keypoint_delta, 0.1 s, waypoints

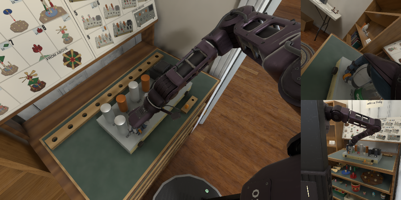R -45 533 225, -9 99 -6, -86 -10 -50, 6, tips 11 27 104, 21 44 105, 5 48 106, -9 36 47, -18 35 43. Base. Camera 614, -1 83 56, 100 1 0

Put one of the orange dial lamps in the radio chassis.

R500499500508502504493500495t500495500i500505500m500505500r501499500l500500500 B500500500
